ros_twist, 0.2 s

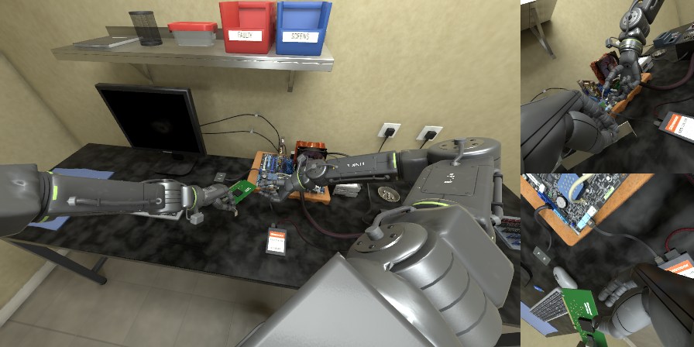R 455 -309 160, 64 77 0, 1 -1 -100, 20, tips 12 23 104, 20 56 106, 5 56 105, -9 33 56, -18 33 51. L 443 -172 174, -17 -29 -94, -31 92 -23, 0, tips 13 -37 103, 20 -45 105, 5 -44 105, -9 -35 47, -18 -35 43. Camera 120 -51 644, 58 -43 -70, -59 -80 0

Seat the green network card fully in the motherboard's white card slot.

right_twist: {linear: {x: 0.007, y: 0.021, z: -0.030}, angular: {x: 0.12, y: 0.09, z: 0.04}}
right_gripper: {position: 0.021}
right_thumb: {thumb_x: 0.000, thumb_y: 0.000, thumb_z: 0.000}
right_index: {index_x: 0.000, index_y: 0.000, index_z: 0.000}
right_middle: {middle_x: 0.000, middle_y: 0.000, middle_z: 0.000}
right_ring: {ring_x: 0.000, ring_y: 0.000, ring_z: 0.000}
right_little: {little_x: 0.000, little_y: 0.000, little_z: 0.000}
left_twist: {linear: {x: -0.001, y: -0.003, z: 0.000}, angular: {x: 0.00, y: 0.00, z: 0.00}}
left_gripper: {position: 0.000}
left_thumb: {thumb_x: 0.000, thumb_y: 0.000, thumb_z: 0.000}
left_index: {index_x: 0.000, index_y: 0.000, index_z: 0.000}
left_middle: {middle_x: 0.000, middle_y: 0.000, middle_z: 0.000}
left_ring: {ring_x: 0.000, ring_y: 0.000, ring_z: 0.000}
left_little: {little_x: 0.000, little_y: 0.000, little_z: 0.000}
